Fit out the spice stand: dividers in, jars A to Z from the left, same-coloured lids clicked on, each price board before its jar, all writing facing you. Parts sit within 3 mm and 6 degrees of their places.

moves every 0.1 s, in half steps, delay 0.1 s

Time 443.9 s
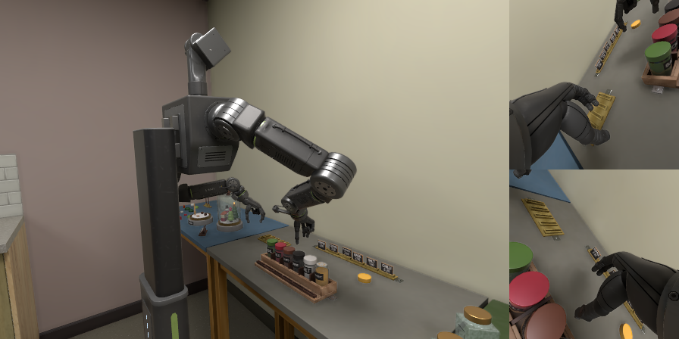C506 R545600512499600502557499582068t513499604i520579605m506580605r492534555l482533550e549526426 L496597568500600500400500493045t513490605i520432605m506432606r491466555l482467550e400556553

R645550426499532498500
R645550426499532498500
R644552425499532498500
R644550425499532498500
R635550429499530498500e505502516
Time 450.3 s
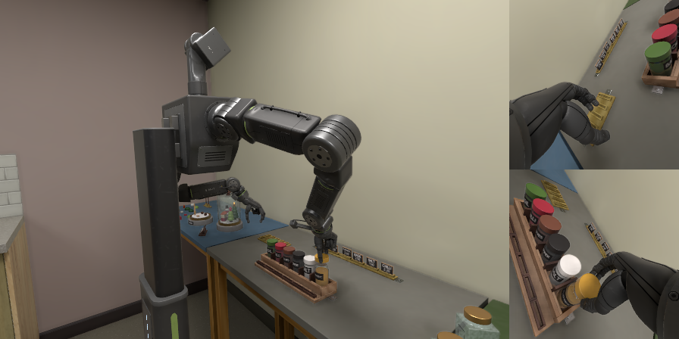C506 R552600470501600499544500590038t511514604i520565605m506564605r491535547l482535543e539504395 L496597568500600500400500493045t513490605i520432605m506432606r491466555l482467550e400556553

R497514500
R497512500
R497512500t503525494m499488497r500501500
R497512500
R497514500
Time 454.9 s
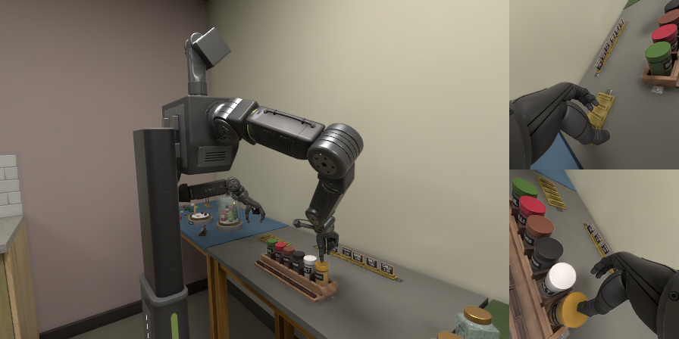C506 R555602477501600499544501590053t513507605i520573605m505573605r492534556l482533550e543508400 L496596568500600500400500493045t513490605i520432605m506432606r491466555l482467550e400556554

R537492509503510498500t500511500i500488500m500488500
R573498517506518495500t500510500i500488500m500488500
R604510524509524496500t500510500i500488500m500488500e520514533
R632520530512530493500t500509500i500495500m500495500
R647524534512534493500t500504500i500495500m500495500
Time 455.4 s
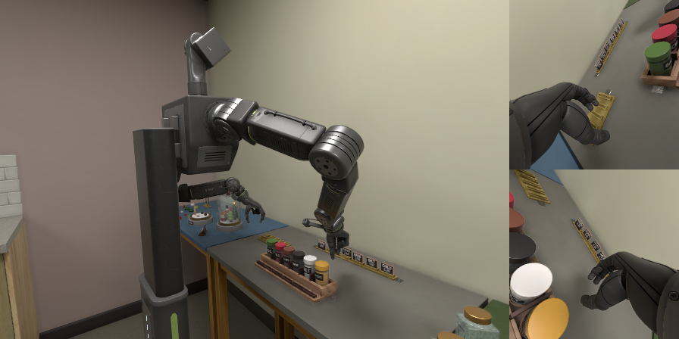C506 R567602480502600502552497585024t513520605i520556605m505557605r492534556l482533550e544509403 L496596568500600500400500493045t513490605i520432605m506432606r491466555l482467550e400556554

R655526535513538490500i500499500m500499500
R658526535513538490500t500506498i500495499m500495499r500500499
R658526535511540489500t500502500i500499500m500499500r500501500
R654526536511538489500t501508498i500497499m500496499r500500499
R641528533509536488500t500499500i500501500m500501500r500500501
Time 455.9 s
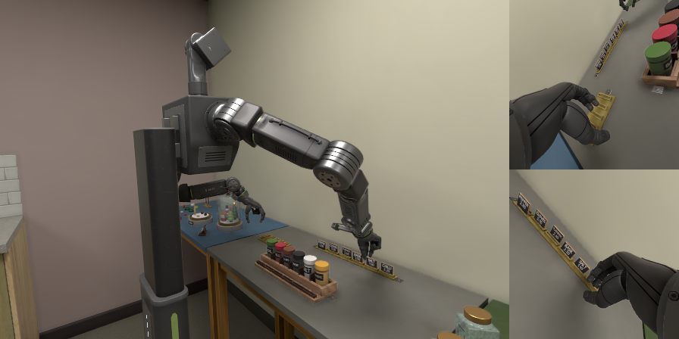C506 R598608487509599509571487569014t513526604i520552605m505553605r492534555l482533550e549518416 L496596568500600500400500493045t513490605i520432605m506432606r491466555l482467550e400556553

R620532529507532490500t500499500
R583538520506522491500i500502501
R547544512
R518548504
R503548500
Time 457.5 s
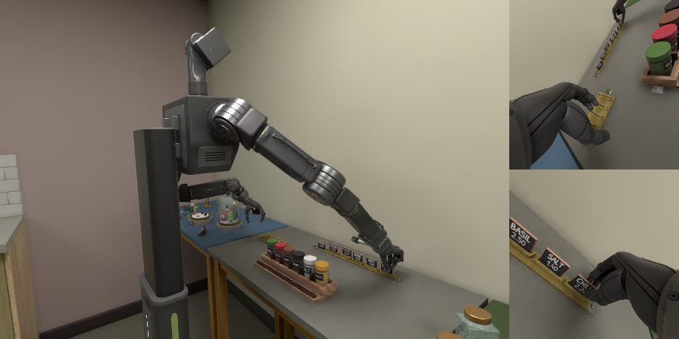C506 R619621492516598511581480556006t513530604i520547605m505549605r492534556l482533550e547534441 L496597568500600500400500493045t513490605i520432605m506432606r491466555l482467550e400556553

Rt500504500m500495500
Rt500501500i500499500m500499500
Rt501514495i498493497m499495497r500500498
R497498500t503527486i496487493m499489493l501500498
Rt505535479i495482490m499484490r500500497
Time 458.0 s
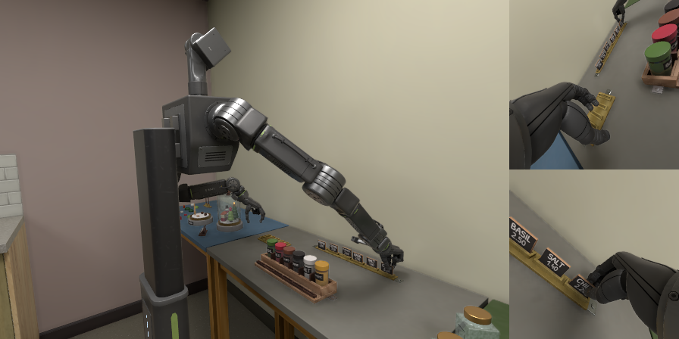C506 R619621492516598511581480556000t513532604i520544606m505545605r492534555l482533550e547534442 L496597568500600500400500493045t513490605i520432605m506432606r491466555l482467550e400556553

Rt505533480
Ri499480490m498484490r500500498l501500498
Rr500500498l502498502
hold
hold
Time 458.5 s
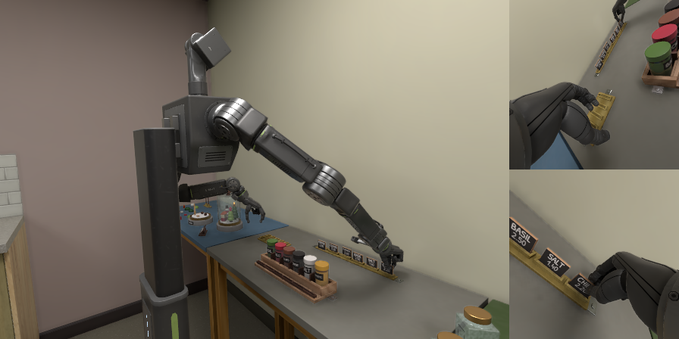C506 R618621492516598511581480556000t513534603i519544606m505545605r492533552l484531548e547534441 L496597568500600500400500493045t513490605i520432605m506432606r491466555l482467550e400556553

Ri496480489l502498503
hold
hold
hold
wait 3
R497486500
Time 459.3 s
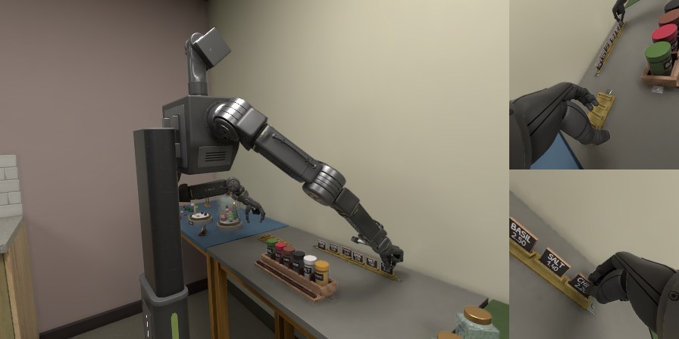C506 R618621492516598511581480556000t513534603i519544605m505545605r492533552l485529551e547534441 L496597568500600500400500493045t513490605i520432605m506432606r491466555l482467550e400556553

R493474500
R473464501
R444458503e500478422
R408456508502500499500e484484404
R379452512502500496500e473490399
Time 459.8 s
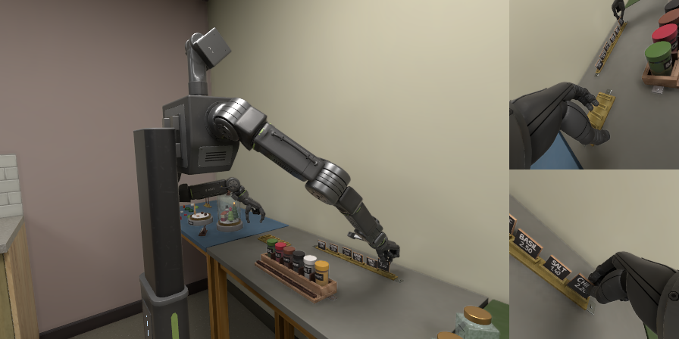C506 R614616492516598511581480556000t513534603i519544605m505545605r492533552l485529551e547532434 L496597568500600500400500493045t513490605i520432605m506432606r491466555l482467550e400556553

R358452515504500495500e464496407
R348450516505500494500e462498418
R344452516
R342454518505500496500
R342456518505500496500
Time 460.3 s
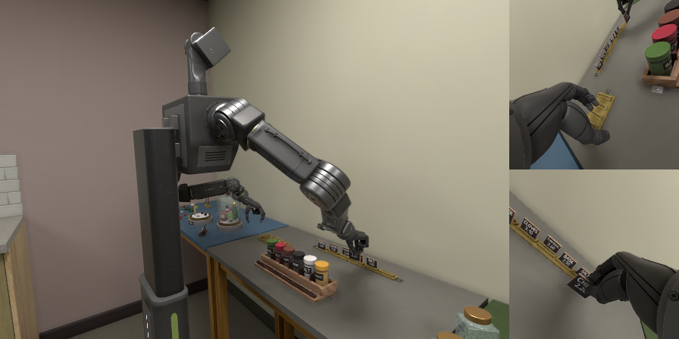C506 R587607495520597513580477555000t513534603i519544605m505545605r492533552l485529551e541530416 L496597568500600500400500493045t513490605i520432605m506432606r491466555l482467550e400556553

R342456518505500496500
R341456516504500495500e467518477
R341456516504500495500e467524487
R344460516e466532496
R347464517503500498500e460540503
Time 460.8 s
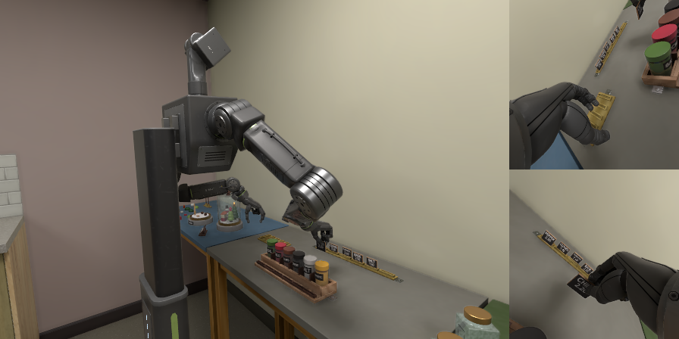C506 R556598499523596515579472554000t513534603i519544605m505545605r492533552l485529551e534533410 L496597568500600500400500493045t513490605i520432605m506432606r491466555l482467550e400556553

R351472516503500498500e452550509
R358480515e430560508
R365492515e409566507
R375504515500500503500e392566504
R389518512498500504500e385560505
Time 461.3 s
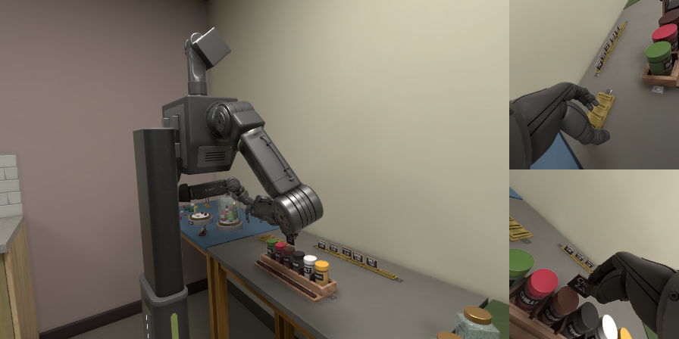C506 R529594502524596517579471554000t513534603i519544605m505545605r492533552l485529551e523543410 L496597568500600500400500493045t513490605i520432605m506432606r491466555l482467550e400556554

R405532510496500505500e387550504
R424546506495500506500e397538503
R441556505495500506500e414528506
R460562503495500506500e442520509
R474562502496500508500
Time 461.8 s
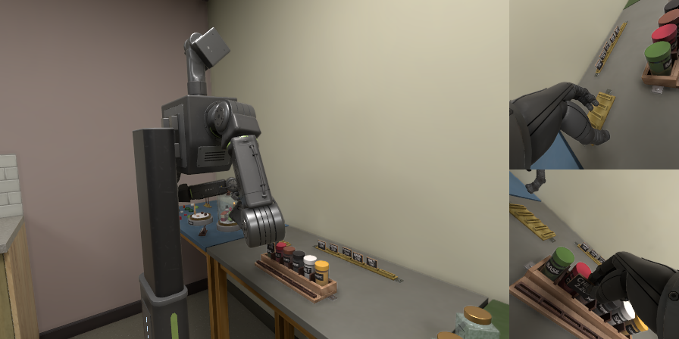C506 R512601504521597514580475555000t513534603i519544605m505545605r492533552l485529551e503552411 L496596568500600500400500493045t513490605i520432605m506432606r491466555l482467550e400556554

R488558501496500508500
R494550499496500508500
R497534500
R499520498
hold
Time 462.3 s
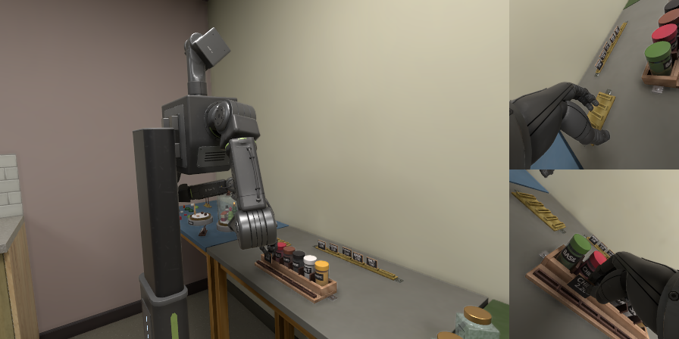C506 R509611504516598511581480555000t513534603i519544605m505545605r492533552l485529551e498554414 L496597568500600500400500493045t513490605i520432605m506432606r491466555l482467550e400556553

hold
hold
R500500500
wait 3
R500512500500502497500
R504524502499502496500
R504528502
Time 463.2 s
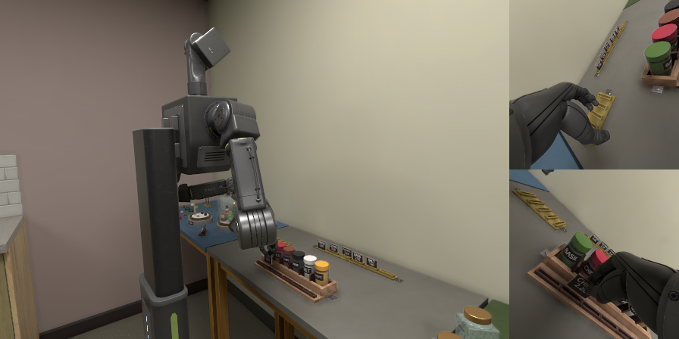C506 R510612504516598511581480555000t513534603i519544605m505545605r492533552l485529551e498555414 L496597568500600500400500493045t513490605i520432605m506432606r491466555l482467550e400556553

R501522502
R500514500
hold
hold
hold
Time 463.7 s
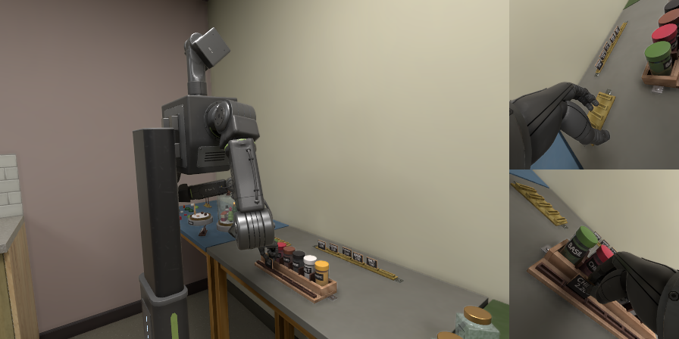C506 R510617505518598511581479555000t513534603i519544605m505545605r492533552l485529551e497556416 L496597568500600500400500493045t513490605i520432605m506432606r491466555l482467550e400556553

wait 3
R499500498502500499500
R499500498503502500500
R499502498
R499506498
R499510498
R499514498
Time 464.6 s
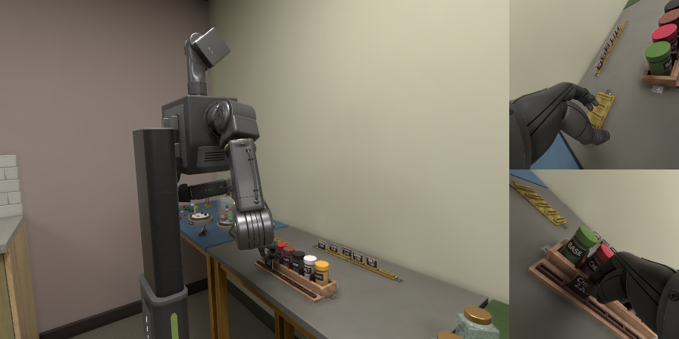C506 R510617505518598512582479554000t513534603i519544605m505545605r492533552l485529551e497556416 L496597568500600500400500493045t513490605i520432605m506432606r491466555l482467550e400556553

R499512498
hold
hold
hold
hold
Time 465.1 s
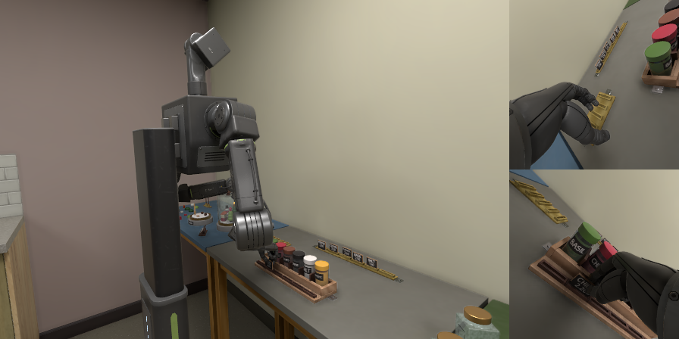C506 R510619505518598512582479554000t513534603i519544605m505545605r492533552l485529551e496556416 L496597568500600500400500493045t513490605i520432605m506432606r491466555l482467550e400556553

R500502500t502517492i498490495m499491495l500500501
Rt500499500i500499500m500499500l500501500
Ri500501500m500501500l501500500
R499502498t500499500i500502500m500502500l501500500
Rt500499500i500502500m500502500
Rt500498500i500503500m500503500
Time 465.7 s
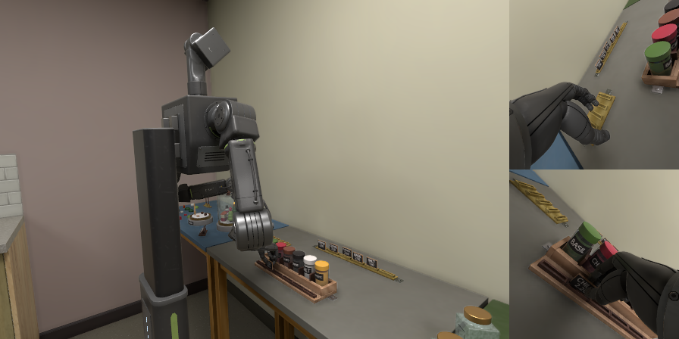C506 R510620505518598512582479554002t513531604i519546606m505546605r492534552l484529552e496556416 L496597568500600500400500493045t513490605i520432605m506432606r491466555l482467550e400556553

Rt500495500i500506500m500505500r500500502l500501500
Rt500496500m500504500l499502498
Rt500498500i500503499r500500503
Rl499501500
Ri501500500l500501500
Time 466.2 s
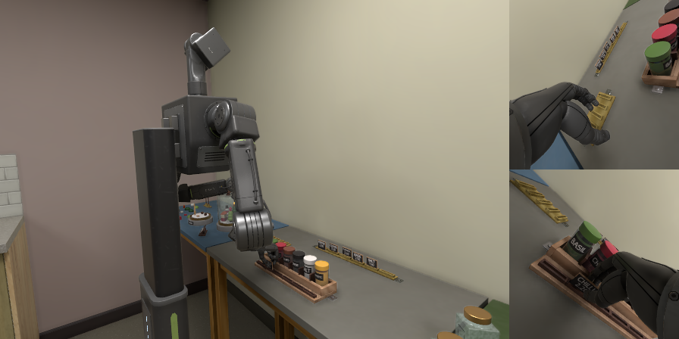C506 R510620505518598512582479554012t513527604i519551605m505551605r492534554l483530550e496556416 L496597568500600500400500493045t513490605i520432605m506432606r491466555l482467550e400556553

Rr500500501
Rl500501500
Rt500500501l500501500
hold
R500500497l500501500
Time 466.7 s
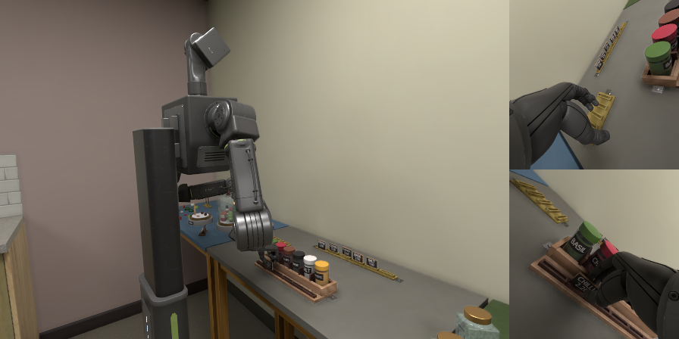C506 R510620505518598512582479554012t513527604i520552605m505551605r492534555l483532550e496556416 L496597568500600500400500493045t513490605i520432605m506432606r491466555l482467550e400556553

hold
hold
hold
R499482498t500498500i500502500m500502500
R497462500
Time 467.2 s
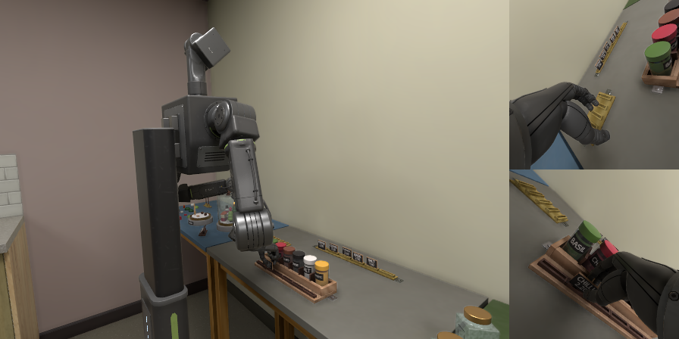C506 R510620504518598512582479554012t513527605i520552605m505551605r492534555l482532550e496556416 L496597568500600500400500493045t513490605i520432605m506432606r491466555l482467550e400556553

R500436500e511490484
R505416504e511490484
R522394519e491496492
R542384536e463508508
R572394558e471522538
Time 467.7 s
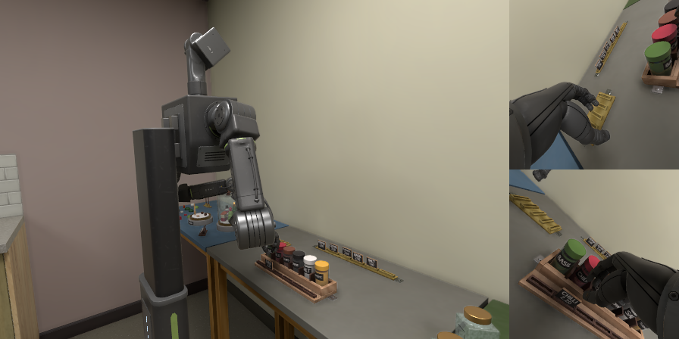C506 R512605506518598512582479554015t513525605i520554605m505553605r492534555l482532550e497555414 L496597568500600500400500493045t513490605i520432605m506432606r491466555l482467550e400556553

R596414575e513526566
R615446588e555526589
R624472596500500500500e577518600
R628496601
R628510601
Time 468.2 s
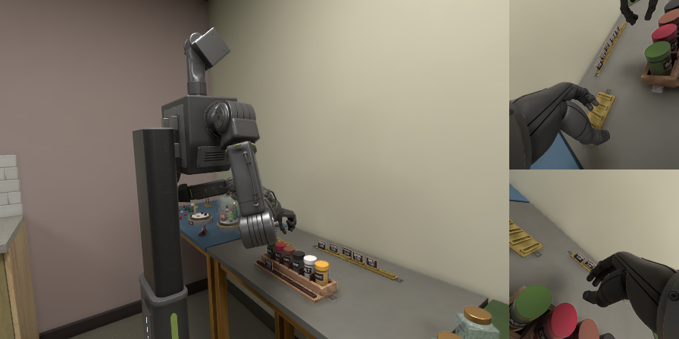C506 R532593522518598511582479554016t513525605i520554605m505553605r492534555l482532550e500559426 L496597568500600500400500493045t513490605i520432605m506432606r491466555l482467550e400556553

R625524601
R624532599501500502500
R623540598e564482610
R619546593e560474611
R606554582
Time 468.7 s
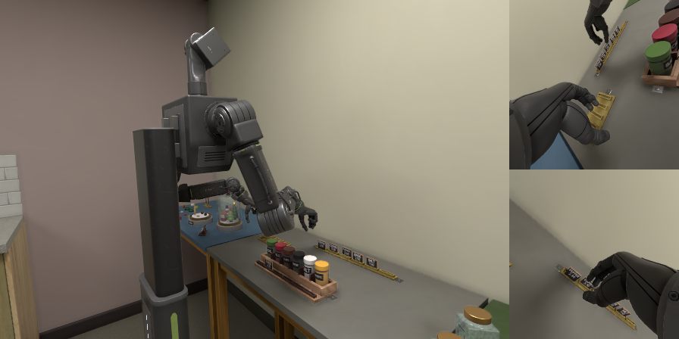C506 R556598542517598511582480554016t513525605i520554605m505553605r492534555l482532550e513559447 L496597568500600500400500493045t513490605i520432605m506432606r491466555l482467550e400556553

R591558569500500500500
R567564552
R546566533
R523564517
R510560507
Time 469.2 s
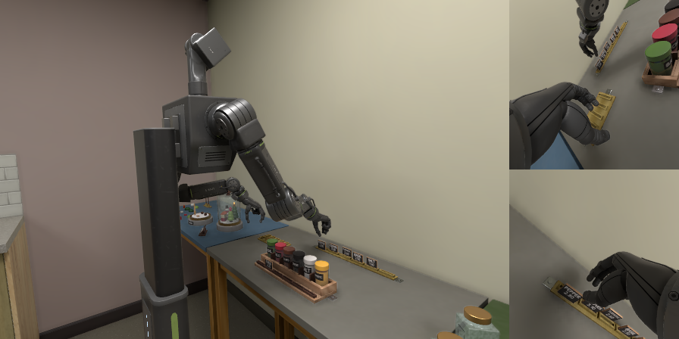C506 R572610554516598510582481554016t513525605i520554605m505553605r492534555l482532550e520553466 L496597569500600500400500493045t513490605i520432605m506432606r491466555l482467550e400556553

R503556500
R500550497
R498534497
hold
hold
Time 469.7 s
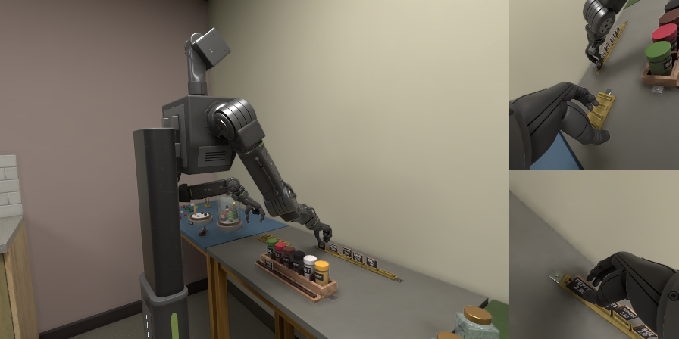C506 R573620555516598511582480554016t513525605i520554605m505553605r492534555l482532550e519551473 L496597569500600500400500493045t513490605i520432605m506432606r491466555l482467550e400556553

hold
hold
R499500498500498500500t500505500i500497500m500497500
R498502497t500507500i500494500m500495500
hold
R499500496500498500500t500506500i500494500m500495500
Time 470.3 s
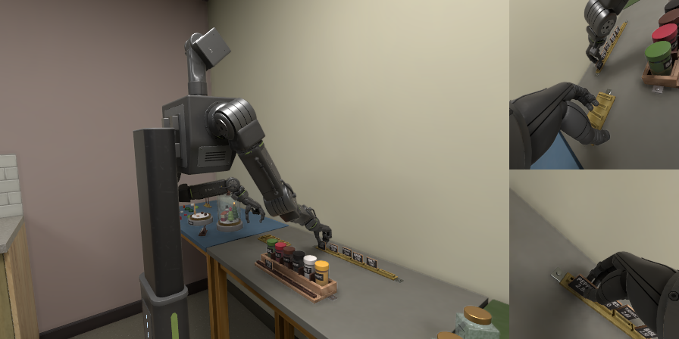C506 R573621555516598511581480555008t513530605i520550606m505550605r492534555l482532550e519551474 L496597569500600500400500493045t513490605i520432605m506432606r491466555l482467550e400556553

Rt500506500i500494500m500495500
Ri499494500m500495500
Rt501508497i499496498m500497498
Rt502522490i497490495m499491495r500500498l500500498
Rt505534479i496484491m498486490
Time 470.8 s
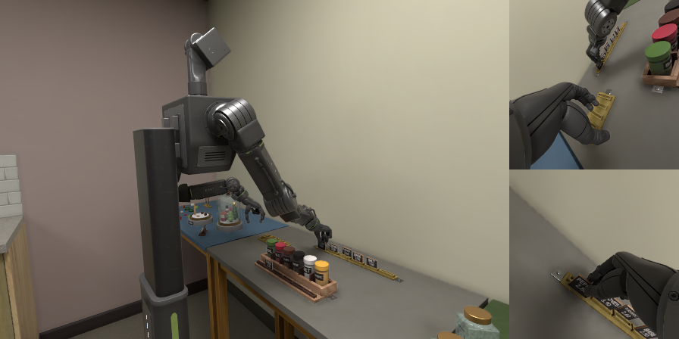C506 R573621554516598511581481555000t513533606i520545606m506546605r492534555l482532550e519551473 L496597568500600500400500493045t513490605i520432605m506432606r491466555l482467550e400556553

Rt506537476i495482490m498483489r500500497l501500498
Rt506535477i496480490l501500498
Rt505534479r500500498
R499498498r500500498l500500498
Ri496480490r500500498l500500498
Rl502498503
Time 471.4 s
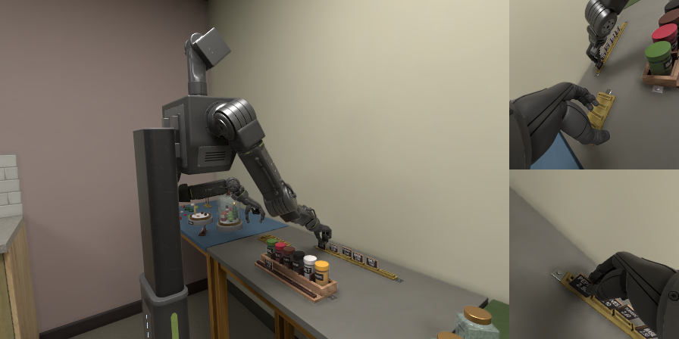C506 R573621554516598511581481555000t512536604i519546606m506546605r492533551l483532547e519551473 L496597569500600500400500493045t513490605i520432605m506432606r491466555l482467550e400556553

Rl502498503
hold
Rl502498503
Rl502498503
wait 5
R499486498
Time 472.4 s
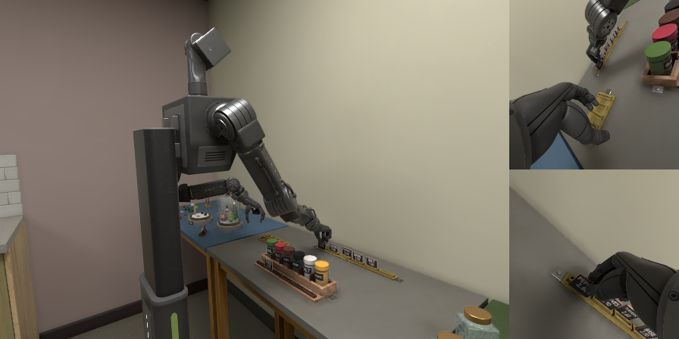C506 R573621554516598511581481555000t512536604i520546606m506546605r492533551l485528552e519551473 L496597569500600500400500493045t513490605i520432605m506432606r491466555l482467550e400556553

R496474495
R485460477502500499500
R469448450503500498500
R447442417e485534373
R429436391504500495500e476532350
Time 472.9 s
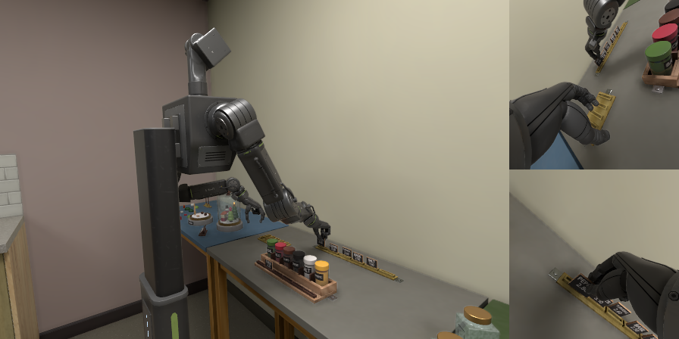C506 R570615551517598511581480555000t512536604i520546606m506546605r492533551l485528552e518554467 L496597569500600500400500493045t513490605i520432605m506432606r491466555l482467550e400556553

R415436373504500495500e467522339
R409436365504500495500e459510338
R408436364504500495500e456498340
R408436364504500495500e455484346
R411440367504500495500e454472351
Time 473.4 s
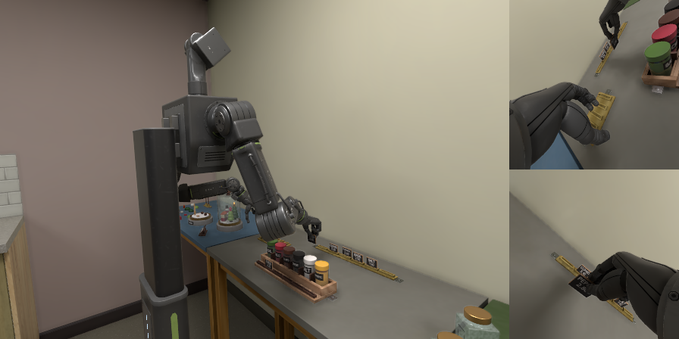C506 R554602527521597514580475554000t512536604i520546606m506546605r492533551l485528552e512558437 L496597568500600500400500493045t513490605i520432605m506432606r491466555l482467550e400556553

R413446370504500495500e455460358
R415458373e456452367
R419468378
R422482386
R427498395
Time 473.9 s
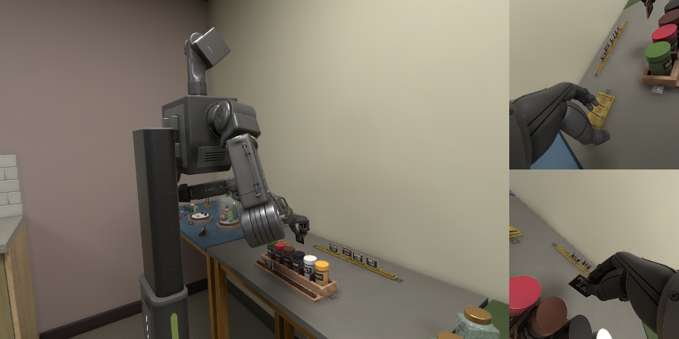C506 R538593502523596516580472554000t512536604i520546606m506546605r492533551l485528552e503551409 L496597568500600500400500493045t513490605i520432605m506432606r491466555l482467550e400556554

R435516406498500501500
R444534417497498502500
R456550436495500506500e481464459
R468562452495500506500
R478566469493500508500
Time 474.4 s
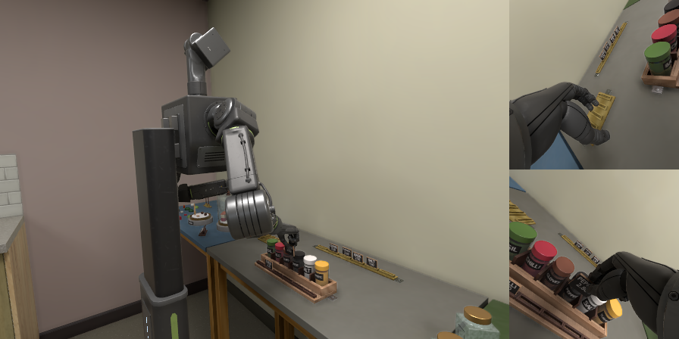C506 R527598485521597515580474554000t512536604i520546606m506546605r492533551l485528552e496540394 L496596568500600500400500493045t513490605i520432605m506432606r491466555l482467550e400556554

R487566480495500506500
R493560490495500506500
R496554495495500506500
R499538498
R499522498
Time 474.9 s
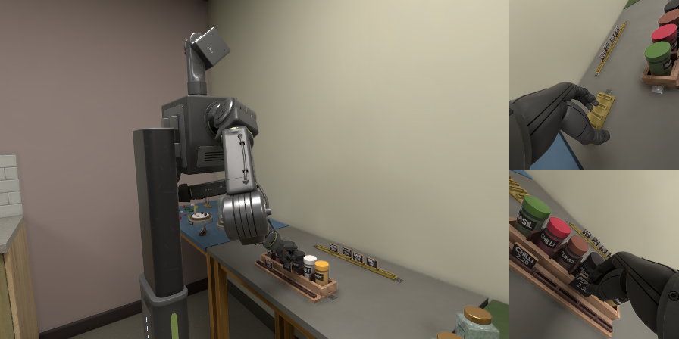C506 R525610482517598511581479555000t512536604i520546606m506546605r492533551l485528552e494541394 L496596568500600500400500493045t513490605i520432605m506432606r491466555l482467550e400556553

hold
hold
hold
hold
R500514503500502500500
R500526507500506500500
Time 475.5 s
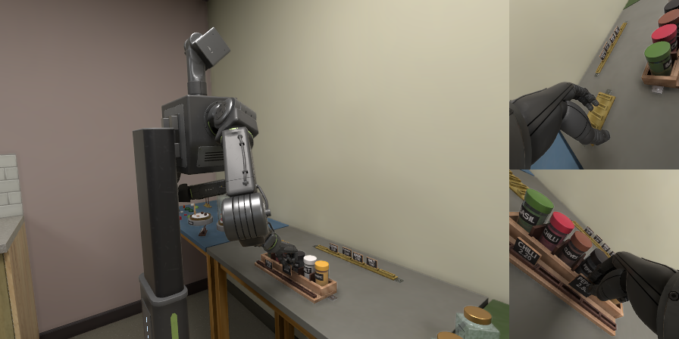C506 R525612481516598511581480555000t512536604i520546606m506546605r492533551l485528552e493542395 L496596568500600500400500493045t513490605i520432605m506432606r491466555l482467550e400556553

R500530507
R499524506
R500514503
hold
hold
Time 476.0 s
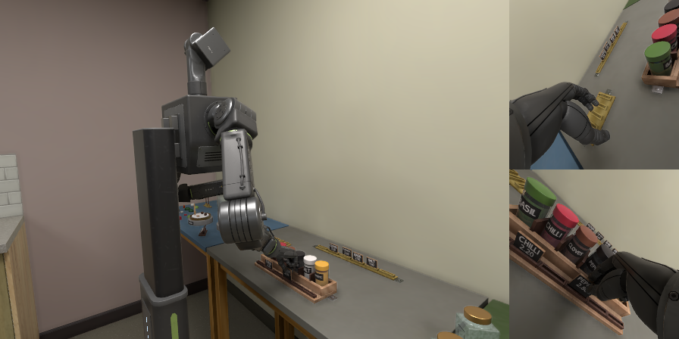C506 R525617483517598510582481553000t512536604i520546606m506546605r492533551l485528552e491545398 L496596568500600500400500493045t513490605i520432605m506432606r491466555l482467550e400556553

R499500498
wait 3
R500500500498500501500
hold
R500502500
R500506500
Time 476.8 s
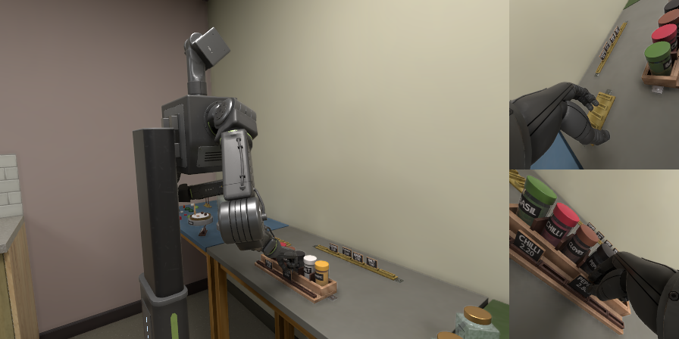C506 R525617482516598510582481553000t512536604i520546606m506546605r492533551l485528552e491545398 L496596568500600500400500493045t513490605i520432605m506432606r491466555l482467550e400556553

R500510500
R500512500
R499512498
hold
hold
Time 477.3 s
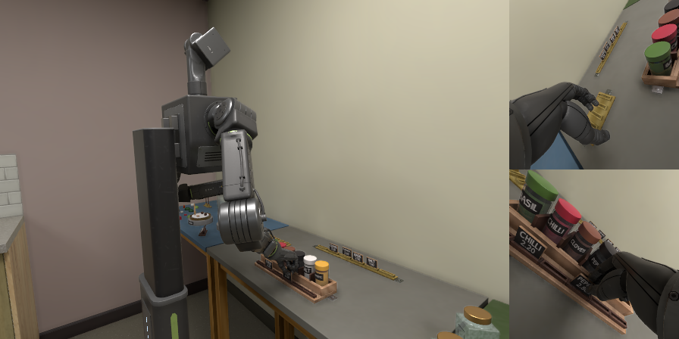C506 R525619482516598510582481553000t512536604i520546606m506546605r492533551l485528552e491546399 L496596568500600500400500493045t513490605i520432605m506432606r491466555l482467550e400556553

hold
hold
R498502501t504527486i496485493m498487492l500500501
Rt501510497i499495498m499495498l500500501
Rt499500500i499501500m499500500l501500500
R497502500t499500499i497502500m499502500l501500500
